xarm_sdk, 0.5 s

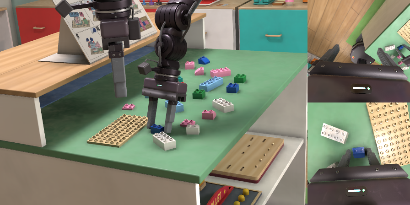R 494 -49 17, 16 31 -94, 88 -47 0, 46. L 492 282 246, 0 0 -100, 26 -97 0, 110. Base. Camera 241 1167 519, 20 -92 -33, -98 -18 -8
right.set_servo_cartesian([494.2, -49.1, 17.1, 179.9, -20.3, 62.0])
right.set_gripper_position(353)
left.set_servo_cartesian([492.4, 282.4, 246.4, 179.7, -0.2, 14.9])
left.set_gripper_position(850)
base.move(0.0, 0.0, 0.0)

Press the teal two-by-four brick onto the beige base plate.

right.set_servo_cartesian([494.6, -51.6, 41.8, 180.3, -20.1, 61.1])
left.set_servo_cartesian([492.3, 282.4, 246.4, 179.7, -0.2, 14.9])
base.move(-0.1, -0.2, 0.0)
